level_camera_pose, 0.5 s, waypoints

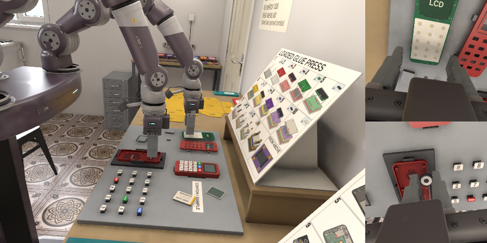R -65 369 639, 0 100 -1, 6 -1 -100, 21. L 51 380 854, 1 100 0, 4 0 -100, 70. Base. Camera 1274, 3 39 92, 100 -7 0
R484592410500600499506499400021 L513595464501600500504500400070 B500500500

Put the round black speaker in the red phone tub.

R481597417500600500497500400018
